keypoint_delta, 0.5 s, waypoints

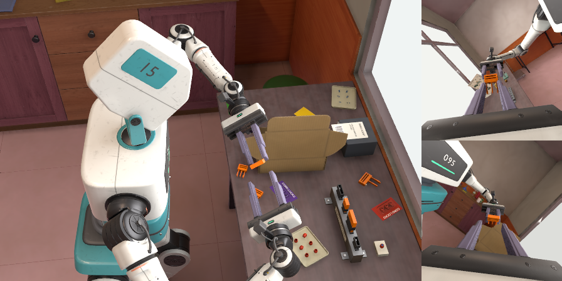R 127 1252 927, -15 7 99, 85 -50 17, 57. L 119 1258 1012, 24 7 -97, -85 50 -17, 33. Base. Camera 2339, -1 76 65, 100 1 0

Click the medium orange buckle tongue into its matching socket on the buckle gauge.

R499500503 L500506497505498501495504499 B500500500
